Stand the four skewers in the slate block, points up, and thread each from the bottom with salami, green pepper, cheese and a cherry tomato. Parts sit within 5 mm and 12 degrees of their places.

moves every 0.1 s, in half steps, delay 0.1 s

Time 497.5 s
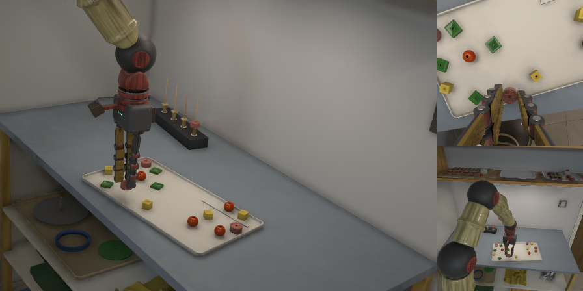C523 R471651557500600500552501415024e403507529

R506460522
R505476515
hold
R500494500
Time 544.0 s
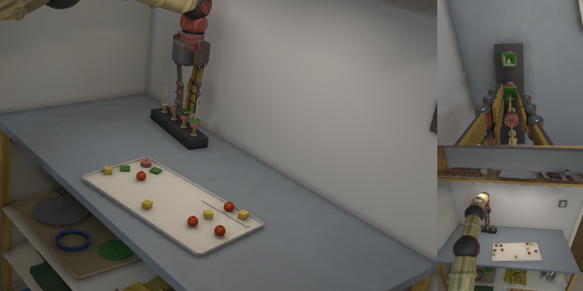C523 R497647657500600499415499447022e424559583

R497500497
R497496497
R499488497
hold
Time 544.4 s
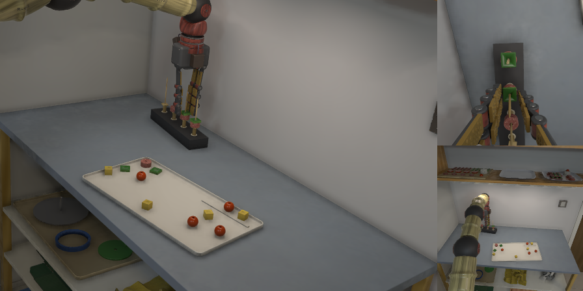C523 R497647657500600499415499447033e424558583

R498492495
hold
hold
hold
hold
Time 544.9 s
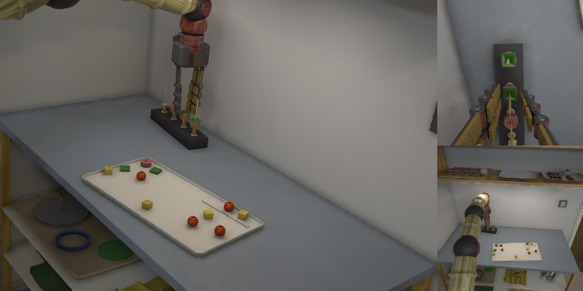C523 R497647657500600499415499447033e424558582

R499494497
R498492499
hold
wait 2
R497488497
